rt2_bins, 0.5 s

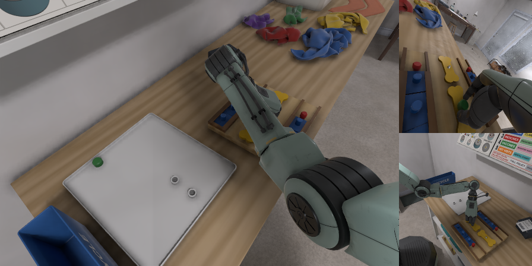R 576 -337 60, 0 0 -100, -63 -77 0, 16, tips 19 33 149, 20 82 151, 8 54 85, -13 50 74. Base. Camera 362 101 573, 47 -42 -78, -69 -72 -3

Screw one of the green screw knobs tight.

0 128 128 128 128 128 128 249 113 138 127 143 119 127 128 128 128 128 128 128 128 128 128
